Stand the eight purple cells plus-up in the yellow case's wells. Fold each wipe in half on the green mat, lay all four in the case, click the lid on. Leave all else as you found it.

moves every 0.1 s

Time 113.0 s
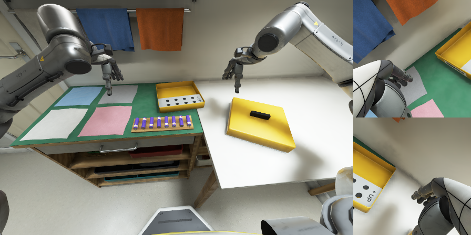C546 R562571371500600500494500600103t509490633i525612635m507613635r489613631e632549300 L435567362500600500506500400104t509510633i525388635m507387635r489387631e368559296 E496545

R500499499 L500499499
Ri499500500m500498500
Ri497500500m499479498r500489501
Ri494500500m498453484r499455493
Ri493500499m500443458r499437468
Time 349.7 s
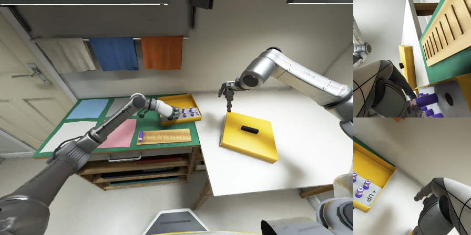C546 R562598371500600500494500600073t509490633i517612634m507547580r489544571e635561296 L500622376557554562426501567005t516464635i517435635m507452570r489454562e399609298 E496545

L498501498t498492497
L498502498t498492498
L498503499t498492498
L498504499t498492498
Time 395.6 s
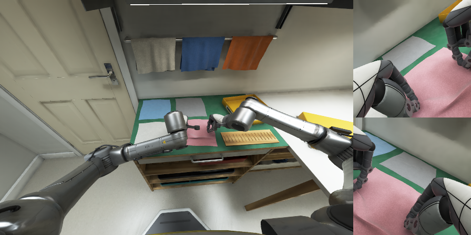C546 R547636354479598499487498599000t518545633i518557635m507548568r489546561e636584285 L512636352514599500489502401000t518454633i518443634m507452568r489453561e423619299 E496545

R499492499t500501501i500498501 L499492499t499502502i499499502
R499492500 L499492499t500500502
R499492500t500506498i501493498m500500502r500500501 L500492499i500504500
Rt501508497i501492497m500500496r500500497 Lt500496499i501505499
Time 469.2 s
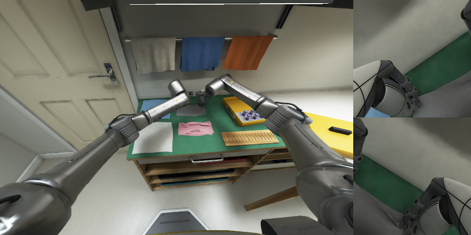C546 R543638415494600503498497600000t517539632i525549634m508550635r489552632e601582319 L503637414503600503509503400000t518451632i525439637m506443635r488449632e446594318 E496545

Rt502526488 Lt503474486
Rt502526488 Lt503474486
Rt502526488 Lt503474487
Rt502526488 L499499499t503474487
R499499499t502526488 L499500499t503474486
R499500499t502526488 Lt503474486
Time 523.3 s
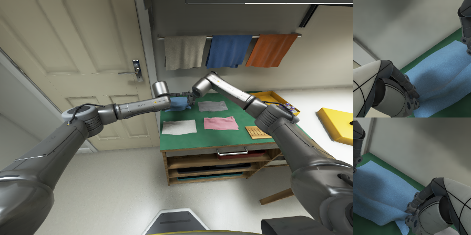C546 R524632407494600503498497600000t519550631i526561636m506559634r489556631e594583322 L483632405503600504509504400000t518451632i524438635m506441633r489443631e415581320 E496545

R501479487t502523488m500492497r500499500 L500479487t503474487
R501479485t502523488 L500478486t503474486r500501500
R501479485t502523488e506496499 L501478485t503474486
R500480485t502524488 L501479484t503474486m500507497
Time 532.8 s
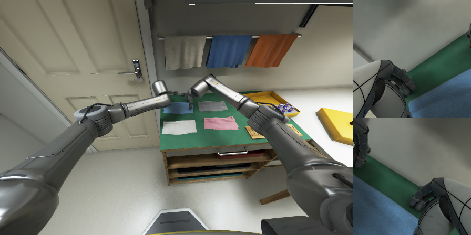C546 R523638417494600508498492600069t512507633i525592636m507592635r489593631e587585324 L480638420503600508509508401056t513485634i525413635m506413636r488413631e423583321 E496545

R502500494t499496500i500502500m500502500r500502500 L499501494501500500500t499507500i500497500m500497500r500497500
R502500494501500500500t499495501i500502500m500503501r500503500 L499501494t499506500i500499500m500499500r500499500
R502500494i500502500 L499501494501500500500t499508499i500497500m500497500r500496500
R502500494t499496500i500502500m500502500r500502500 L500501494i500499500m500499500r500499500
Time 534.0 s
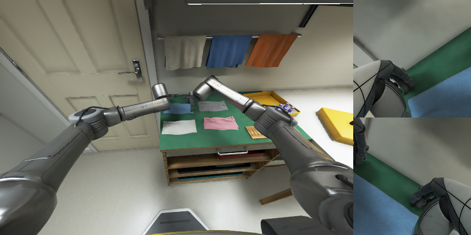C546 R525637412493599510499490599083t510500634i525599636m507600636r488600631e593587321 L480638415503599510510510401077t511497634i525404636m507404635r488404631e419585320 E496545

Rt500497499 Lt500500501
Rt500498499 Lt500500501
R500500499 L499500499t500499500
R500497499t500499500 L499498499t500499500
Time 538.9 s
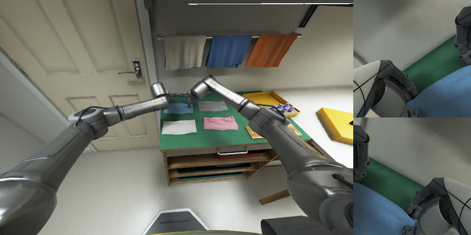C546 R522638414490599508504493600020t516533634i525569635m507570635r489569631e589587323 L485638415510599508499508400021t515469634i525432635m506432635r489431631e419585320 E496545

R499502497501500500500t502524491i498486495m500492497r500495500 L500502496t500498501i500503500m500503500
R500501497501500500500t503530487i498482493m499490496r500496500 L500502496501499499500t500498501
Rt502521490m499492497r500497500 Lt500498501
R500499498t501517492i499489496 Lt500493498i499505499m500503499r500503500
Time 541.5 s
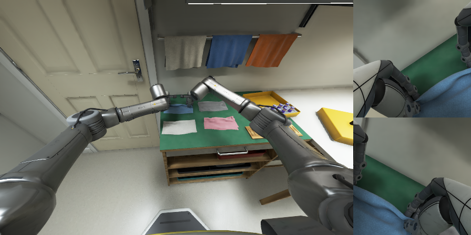C546 R522639413490599509504492600001t518543633i525559635m506562635r489559631e590588322 L485638413511599509500509400003t517459634i525441636m507438636r489441631e417586319 E496545

Rt503525489i497485494m500492497r500497500 L499501496t500498501i500506500r500505500
Rt503527487i497484493m500492496r500498500 L500502496i500507499m500507499r500505500
Rt503526487m500493497 Lt501495500i499506498m500508498r500503500
Rt503526487i498482492m500494497r500499500 Lt501494500m499508499r500503500
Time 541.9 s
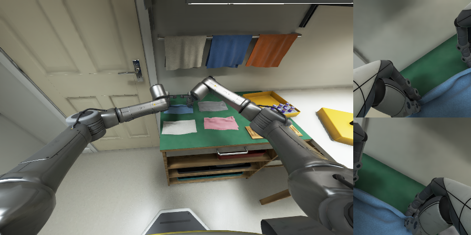C546 R522639413490599509504492600000t518546632i524560635m506558633r489556631e590588322 L485638413511599509500509400000t517457635i526444636m507442637r489447632e416586318 E496545

Rt503526487r500499500 Lt501494500i499503499m499508499
Rt503526487m500493497r500499500 Lt501490497i498507498m499506498
Rt503526487r500499500 Lt503477491i496516494m499510495
Rt503526487i494484493m499492497r500499500 Lt504465483i494522490m499514492
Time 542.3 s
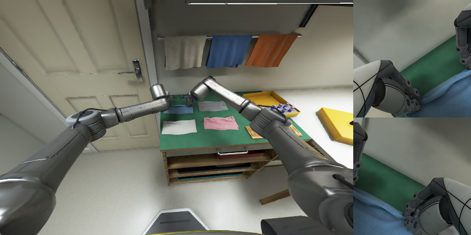C546 R522639413490599509504492600000t518547632i528557634m507559634r489555631e590588322 L485638413511599509500509400000t517455635i527445636m507443637r489449631e416586318 E496545

Rt503526487 Lt505463481i493523489m499514492
Rt503526487r500499500 Lt505464482
Rt503526487 Lt505464482
Rt503527487i495483493m500491497r500499500 Lt504465482
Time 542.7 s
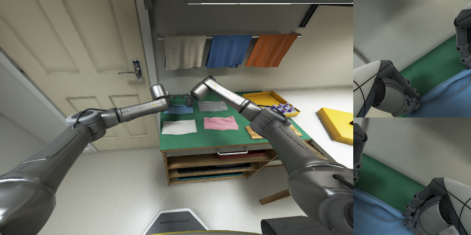C546 R522639413490599509504492600000t518547632i527557635m506559634r489554632e590588322 L485638413511599509500509400000t518454635i526443636m507443636r489449631e416586318 E496545

Rt503527486m500491496 Lt504465482
Rt503527486r500499500 Lt504465482
Rt503527486i492485493m499490496r500499500 Lt504465482
Rt503527486 Lt504465482
Rt503527486 Lt504466482
Rt503527486 Lt504466482
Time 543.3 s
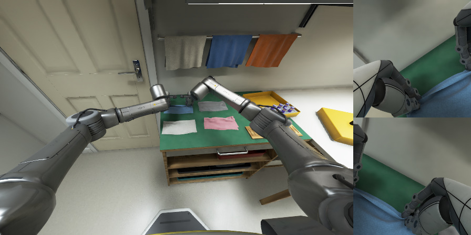C546 R522638413490599509503492600000t518547632i529555635m506558635r489553632e590588322 L485638413511599509500509400000t518453635i526443637m507443636r489449631e416586319 E496545

R500500498t503527486 L499502498t504466482
R500499498t503527486 L499500498t504466482
R500497499t503527486m500490495r500499500 L499499498t504466482
R500496499t503527486 L499498499t504466482
R500494499t503527486 L499495499t504466482
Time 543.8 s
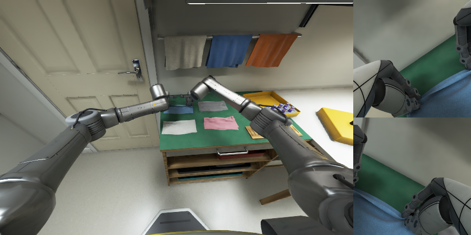C546 R522638413490599509504492600000t518548632i529555635m506558635r489552632e590587322 L485638412511599509500509400000t518453635i526443637m507443636r489449631e416586318 E496545

R500491499t503527486 L499491499t504466482
R499488499t502521490i493488494m500492496 L499488498t503472487i494521491m498512495
R499487498t501513495i494492497m500494498 L499487498t502480492i495516494m499509496
R500485498t500510496i495493497m500495498 L500485498t502483494i496514495
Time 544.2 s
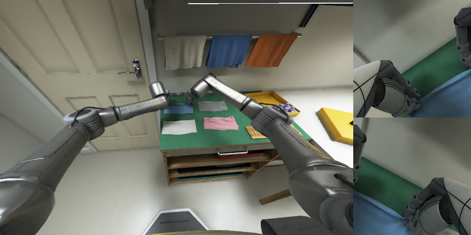C546 R522634413490599509504492600000t518547632i527557635m506558635r489552631e591585323 L485634412511599509500509400000t518454635i526443637m506444637r489449631e415584319 E496545

R500481497t501511496 L500481497t502483493m500508496e499488504
R500477496t501511496e500494502 L500478496t502482493i497515494
R500476495t501511496 L500476495t502482493
R500477494t501511496 L499477495t502482493
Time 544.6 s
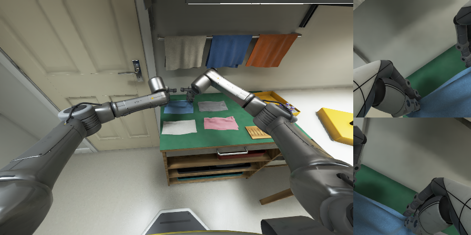C546 R522626411490599509504492600000t518547633i526558636m506558635r489552631e592582323 L485626411511599509500509400000t518455635i526444636m507445636r489449631e413580320 E496545

R500476495t501511496 L500476495t502481493i496513495
R500478495t501511496 L500478495t502481493
R500481496t501511496 L500481496t502481493
R500487497t501511496 L499486497t502481493
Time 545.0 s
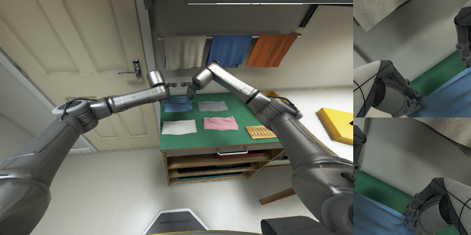C546 R522617410490599509504491600000t518547633i526558636m506558635r489552631e594578324 L485618410511599509500509400000t517455635i526445636m507445636r489449631e411576320 E496545

R500493498t501511496 Lt502481493
Rt501511496 Lt502481493
Rt501511496 L500499499t502481493
Rt501511496 Lt502481493
Rt501511496 Lt502481493
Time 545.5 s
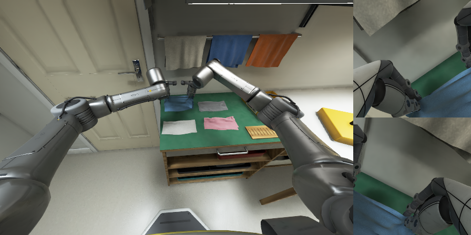C546 R522616410490599509504492600000t518547633i526558636m506558635r489552631e594577324 L485616409511599509500509400000t517455635i526445636m507445636r489449631e411575320 E496545

Rt501511496 Lt502481493
Rt501511496 Lt502481493
Rt501511496 Lt502481493
Rt501511496 Lt502481493
R499498499t501511496 Lt502481493
R500495498501500500500t501511496 L500495498t502481493
R501490497t501511496 L501490497t502481493
R503483496501499500500t501511496 L502483496501499500500t502481493
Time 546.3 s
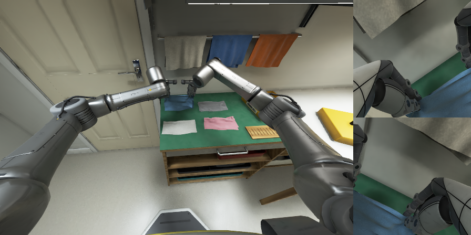C546 R522613409490599509503491600000t518547633i526559636m506558635r489552631e595577324 L485613409511599509500509400000t517455635i526445636m507445636r489449631e411574321 E496545

R504478496501498500500t501511496 L503479495t502481493e502488504
R506477495501498500500t501511496 L506477494501498500500t502481493
R509478494500498500500t501511496 L510477494t502481493
R517480493500498500500t501511496e513495495 L518481492500498501500t502481493
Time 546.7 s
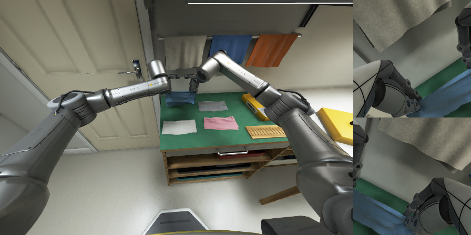C546 R525604407489599510501490599000t518547633i526559636m506558635r489552631e599572324 L489604407510599510503510401000t517455635i526445636m507445636r489449631e412569322 E496545

R525483492t501511496 L525484491t502481493
R531487491500499500500t501511495i497489496 L531487490500499500500t502481493
R533489491500499500500t501513494i496488495 L533489489501499500500t502481493
R533491491500498500500t501512495i497489496 L533490489500499500500t502481493
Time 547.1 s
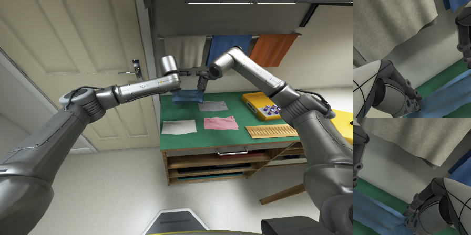C546 R538599404489599511499489599000t518547633i526558636m506558635r489552631e608570319 L501600403510599511504511401000t517455635i526445636m507445636r489449631e420567325 E496545

R532491491t501511496i497490496 L532491489500499500500t502481493e527493506
R530492492t501511496 L530491490500499500500t502481493
R527492492500499500500t501511496 L526492491500499500500t502481493
R522493493t501511496e512501490 L521494492500499500500t502481493
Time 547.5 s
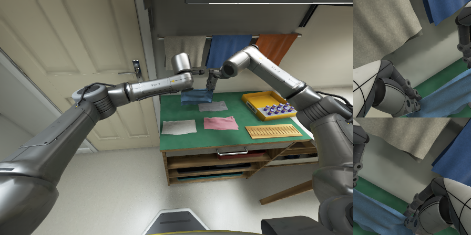C546 R550597401489599511497489599000t518547633i526558636m506558635r489552631e618568312 L513597400509599511506510401000t517455635i526445636m507445636r489449631e430565327 E496545

R516494495t501511496 L516495494t502481493
R508497497t501511496 L508497496t502481493
R502498498t501511496 Lt502481493
Rt501511496 Lt502481493
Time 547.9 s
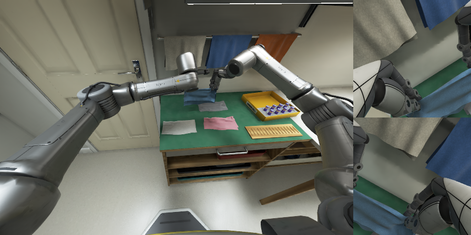C546 R554596400489599510497489599000t518547633i526559636m506558635r489552631e620568310 L517596399509599511506510401000t517455635i526445636m507445636r489449631e434564327 E496545

Rt501511496 Lt502481493
Rt501511496 Lt502481493
Rt501511496 Lt502481493
Rt501511496 Lt502481493
Rt501511496 Lt502481493
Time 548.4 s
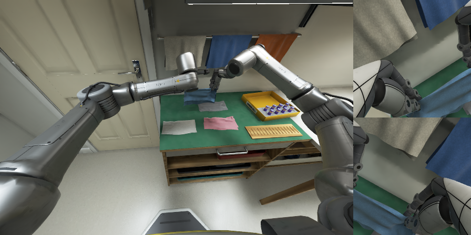C546 R554596400489599510497489599000t518547633i526559636m506558635r489552631e620568310 L517596399509599511506510401000t517455635i526445636m507445636r489449631e434564327 E496545

Rt501511496 Lt502481493 B500496501
Rt501511496 Lt502481493 B499490502
Rt501511496 Lt502481493 B499482503
Rt501511496 Lt502481493 B499476503
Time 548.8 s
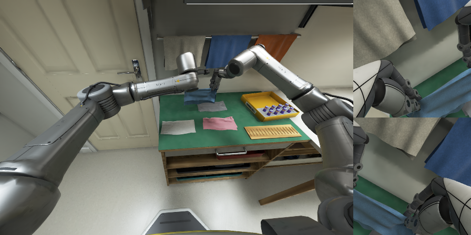C546 R554596400489599510497489599000t518547633i526559636m506558635r489552631e622568309 L517596399510599511506510401000t517455635i526445636m507445636r489449631e435564327 E496545

Rt501511496 Lt502481493 B498469504
Rt501511496 L501499499t502481493 B498463505
Rt501511496 Lt502481493 B498457506
Rt501511496 Lt502481493 B497452506
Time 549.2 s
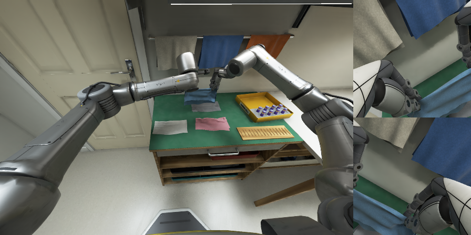C546 R554596400489599510497489599000t518547633i526559636m506558635r489552631e621568310 L517596399510599511506510401000t517455635i526445636m507445636r489449631e435564327 E496545

Rt501511496 Lt502481493 B497447507
Rt501511496 Lt502481493 B497442507
R500499499t501511496 Lt502481493 B497438508
Rt501511496 Lt502481493 B496435509
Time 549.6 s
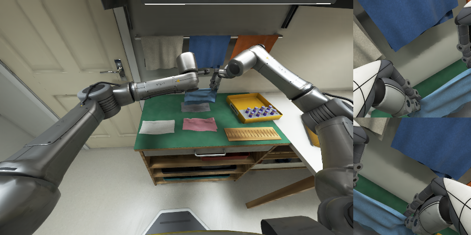C546 R554596400489599510497489599000t518547633i526559636m506558635r489552631e621568309 L517596399509599511506510401000t517455635i526445636m507445636r489449631e435564327 E496545

Rt501511496 Lt502481493 B496433509
Rt501511496 Lt502481493 B496431509
Rt501511496 Lt502481493 B497429509
Rt501511496 Lt502481493 B496428510
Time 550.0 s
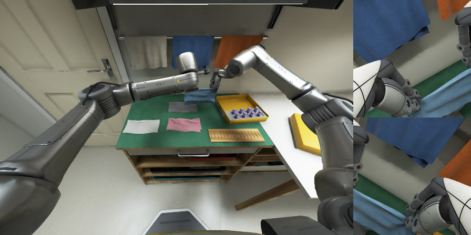C546 R554596401489599510497489599000t518547633i526559636m506558635r489552631e621568310 L517596399509599511506510401000t517455635i526445636m507445636r489449631e435564328 E496545

Rt501511496 Lt502481493 B496428510
Rt501511496 Lt502481493 B496429509
Rt501511496 Lt502481493 B497430509
Rt501511496 Lt502481493 B496432509
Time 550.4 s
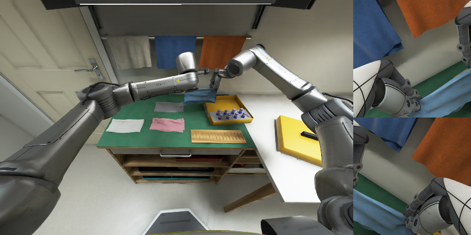C546 R554596401489599510497489599000t518547633i526559636m506558635r489552631e620568310 L517596399509599511506510401000t517455635i526445636m507445636r489449631e434564327 E496545

Rt501511496 Lt502481493 B496434509
Rt501511496 Lt502481493 B497438508
Rt501511496 Lt502481493 B497442508
Rt501511495i497489496 Lt502481493 B497446507
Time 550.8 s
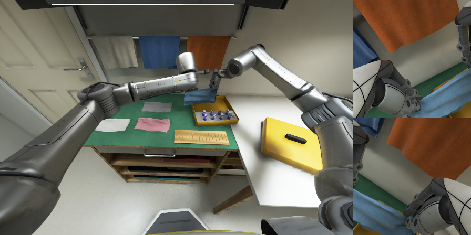C546 R553596401489599510497489599000t518547633i526559636m506558635r489552631e620568310 L517596399509599511506510401000t517455635i526445636m507445636r489449631e434564327 E496545

Rt501511495 Lt502481493 B497450507
Rt501511496 Lt502481493 B498456506
Rt501512496 Lt502481493 B498462505
Rt501512496 Lt502481493 B498468504
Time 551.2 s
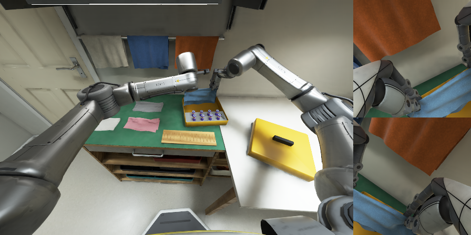C546 R553596401489599510497489599000t518547633i525559636m506558635r489552631e620568310 L516596399509599511506510401000t517455635i526445636m507445636r489449631e433564327 E496545

Rt501512495 Lt502481493 B498474503
Rt501512495 Lt502481493 B499481503
Rt501512495m500495498 Lt502481493 B500488502
Rt501512496 Lt502481493 B500494501
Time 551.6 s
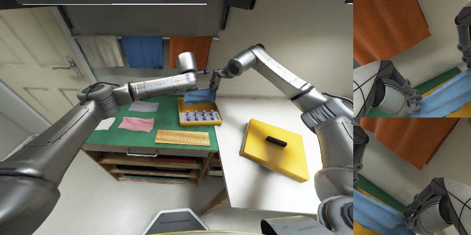C546 R553596401489599510497489599000t518547633i525559636m506558635r489552631e620568310 L516596399509599511506510401000t517455635i526445636m507445636r489449631e433564327 E496545

Rt501512496 Lt502481493
Rt501512496 Lt502481493
Rt501512495 Lt502481493
Rt501512495i498488496 Lt502481493
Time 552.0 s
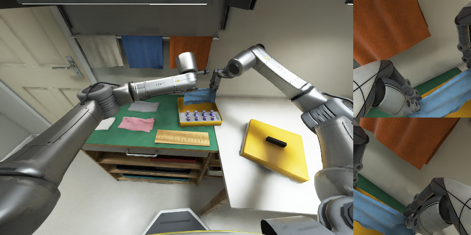C546 R554596400489599510497489599000t518547633i525559636m506558636r489552631e621568310 L517596399509599511506510401000t517455635i526445636m507445636r489449631e434564327 E496545

Rt501512495 Lt502481493
Rt501512495 Lt502481493
Rt501513495 Lt502481493
Rt501513495 Lt502481493
Rt501513495 Lt502481493
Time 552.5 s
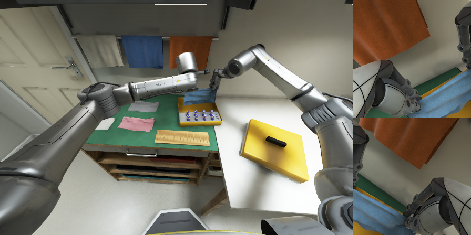C546 R554596400489599510497489599000t518546634i527558636m506557635r489552631e621568310 L517596399509599511506510401000t517455635i526445636m507445636r489449631e434564327 E496545

Rt501513495 Lt502481493
Rt501513495 Lt502481493
Rt501513495 Lt502481493
Rt501513495 Lt502481493
Rt501513495 Lt502481493
Rt501513495 Lt502481493
Rt501513495 Lt502481493
Rt501513495 Lt502481493
Rt501513495 Lt502481493
Rt501513495 Lt502481493
Rt501513495 Lt502481493
Rt501513495 Lt502481493
Rt501513495 Lt502481493
Rt501513495 Lt502481493
Rt501513495 Lt502481493
Rt501513495 Lt502481493
Rt501513495 Lt502481493
Rt501513495 Lt502481493
Rt501513495 Lt502481493
R499501498t501513495 L499501498t502481493
R499506495t501513495 L499506495t502481493
R499512492501500500500t501513495 L499512492501500500500t502481493
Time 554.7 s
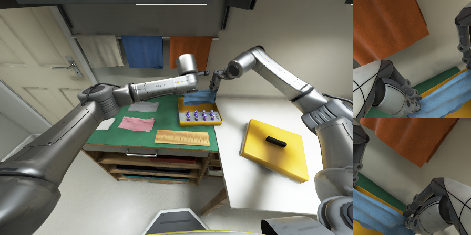C546 R554598399489599510497489599000t518546634i527558636m506557635r489552631e621569309 L517598398509599511506510401000t517455635i526445636m507445636r489449631e434565327 E496545

R498517489t501513495 L498518490t502481493
R498521488501501500500t501513495 L498521489502501500500t502481493
R499520491501501499500t501513495 L499520491t502481493
R499517494501500500500t501513495 L499518494501500500500t502481493
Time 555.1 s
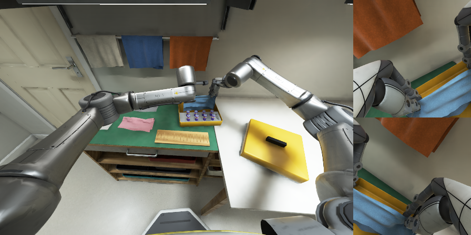C546 R554606396490599512498487599000t518546634i527558636m506557635r489552631e623573306 L517606394509599513505513401000t517455635i526445636m507445636r489449631e432571326 E496545

R499515497502500500500t501513495 L499516497501500500500t502481493
R499515500t501513495 L499514501502500500500t502481493
R498513507502500500500t501513495 L498512507t502481493
R498511513502500500500t501513495 L498511513502500499500t502481493e505503500
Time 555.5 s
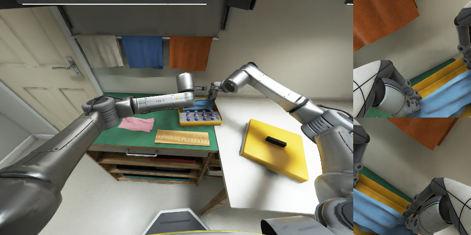C546 R553612398489598514498485599000t518546634i527558636m506557635r489552631e623576305 L516612397509598515506515401000t517455635i526445636m507445636r489449631e432575325 E496545

R499509516502500500500t501513495 L498510516502500499500t502481493
R499508516502500500500t501513495 L498509517503500500500t503478491i496514494m499508496
R499509515503500500500t501513495 L498510515t503474489i495516493m499509495
R498511514503500500500t501516494i496487495m500494497 L499511514502500500500t503471488i494518493m498510495
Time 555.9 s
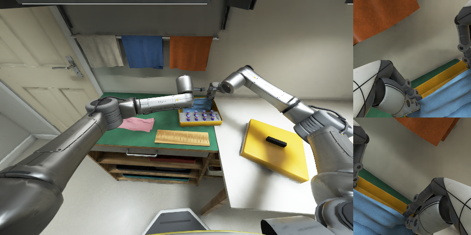C546 R553617405489598517498483598000t518546634i526558636m506557635r489552631e620578307 L516617404509598518505517402000t518455635i527444636m507444636r489449631e434576325 E496545

R498513514503500500500t501514494i496488495 L498513513502500500500t504468485i493519491m498511494
R499514513t501515494 L498514513503500500500t504466483i493522489m499512493
R499515512502500500500t501516494i497487495e489513504 L498514512t504465482i492524489m500513493
R499514510502500500500t501516493 L498514511502500499500t504466482
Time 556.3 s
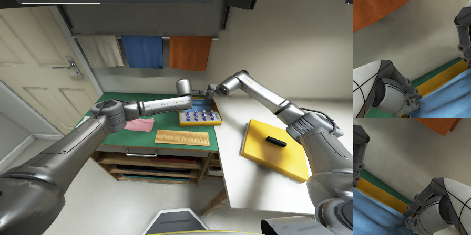C546 R553623411489597519497480598000t518547634i526558636m506557636r489552631e616582309 L516623410509598520505519402000t518454635i527444636m508444636r489449631e437579324 E496545

R499513508502500500500t501514494i497488495 L499514508502500499500t504466482
R499513506t501515494 L499513506502500500500t504465482
R499513505502500500500t501513495i497489496m500495498 L499513505t504467484i493522490m498512494e508504498
R499513505t501513495 L499513505502499500500t503475489i494518493m498510495
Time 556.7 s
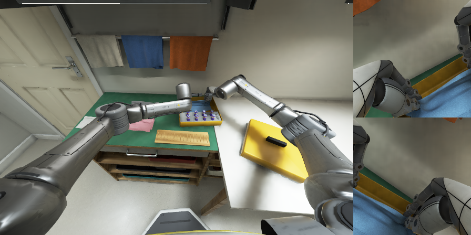C546 R553629414489597521497478598000t518546633i526558636m506557636r489552631e614585309 L516629413509597522505521402000t518454635i526444636m507444637r489449631e440582323 E496545

R498512504t501513495 L498512504t502481492i495514494m499508496
R499510503t501513495 L498510502t502481492m499508496
Rt501514495 L499504501t502482493i497514494
R499500499501501500500t501514495 Lt502482493
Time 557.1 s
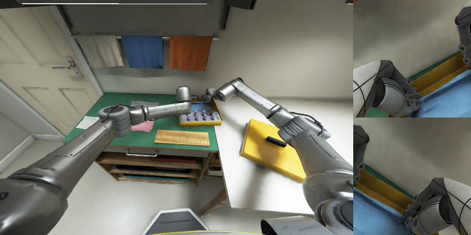C546 R553633416489597521498478598000t518546634i526558636m506557636r489552631e612587310 L516633414509597523506522403000t518454635i527443637m506444637r489449631e442584322 E496545

Rt501514495 Lt502482493
R499499499t501514495 Lt502482494i495514495
Rt501514495 Lt502482493
Rt501514494 Lt502482493
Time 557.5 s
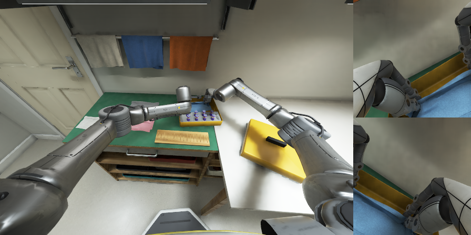C546 R553633416489597522498478597000t518546634i526558636m507557636r489552631e612587310 L516633414509597523506522403000t517455635i525444636m506445636r489449631e442584322 E496545

Rt501514494m500494497 Lt502481493
Rt501514494 Lt502481493
Rt501514495 Lt502481493
Rt501514495 Lt502481493
Rt501514495 Lt502481493
Rt501514495 Lt502481493
Rt501514494 Lt502481493
Rt501514494 Lt502481493
Rt501514494 Lt502481493
Rt501514495 Lt502481493
R499501499t501514495 L499501499t502481493
R499504500499500499500t501514495 L499504500t502481493
R499505500t501514495 L499506500499501500500t502481493
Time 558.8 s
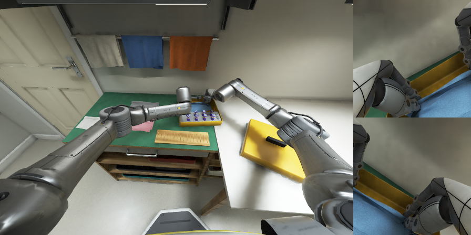C546 R553634416489597521498478598000t518546634i526558636m507557636r489552631e611588310 L516634415509597523506522403000t517455635i525444636m506445636r489449631e442584322 E496545

R499505500499500500500t501514495 L498506500t502481493
R499504500t501514494 L498504500499500500500t502481493
R500504500t501514494 L499504499t502481493
R500503500t501514494 L500503499t502481493
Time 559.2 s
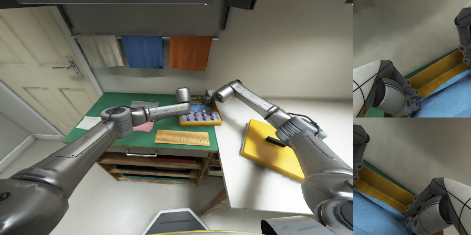C546 R553637416489597521498479598000t518546634i526557636m507557636r489552631e611588310 L516637415509597521505521402000t517455635i525444636m506445636r489449631e443585322 E496545

R500503499t501514495 L499503499t502481493
R499502499t501516494i496488495 L499503499t503478491i496515494
Rt502519492i496486494m499493496 Lt503474489i496517493m500509495
Rt502522490i496484493m499492496 Lt503471488i496519492m499510495
Rt503525488i496482492m499491495 Lt504468485i495521490m499511494
